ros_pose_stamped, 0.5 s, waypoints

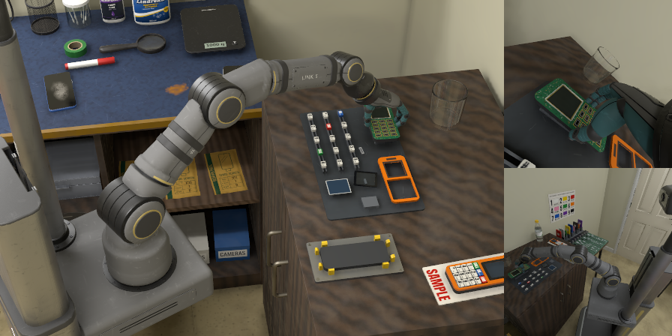R 690 20 38, 4 9 -99, 90 -44 0, 54, tips 13 6 105, 17 72 105, 3 72 105. Base. Camera -300 -1044 1305, 37 61 -70, 85 -53 -1
pose: {position: {x: 0.6896, y: 0.0201, z: 0.0384}, orientation: {x: -0.847, y: -0.530, z: -0.043, w: 0.028}}
gripper: {position: 0.0535}
thumb: {thumb_x: 0.0126, thumb_y: 0.0059, thumb_z: 0.1047}
index: {index_x: 0.0170, index_y: 0.0717, index_z: 0.1052}
middle: {middle_x: 0.0029, middle_y: 0.0722, middle_z: 0.1050}
base: {forward: 0.0000, left: 0.0000, turn_left: 0.000}

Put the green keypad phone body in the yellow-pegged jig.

pose: {position: {x: 0.6223, y: -0.0409, z: 0.0618}, orientation: {x: -0.930, y: -0.364, z: -0.046, w: 0.017}}
gripper: {position: 0.0390}
thumb: {thumb_x: 0.0155, thumb_y: 0.0464, thumb_z: 0.0937}
index: {index_x: 0.0167, index_y: 0.0447, index_z: 0.0993}
middle: {middle_x: 0.0034, middle_y: 0.0573, middle_z: 0.1020}
base: {forward: 0.0002, left: 0.0001, turn_left: 0.000}
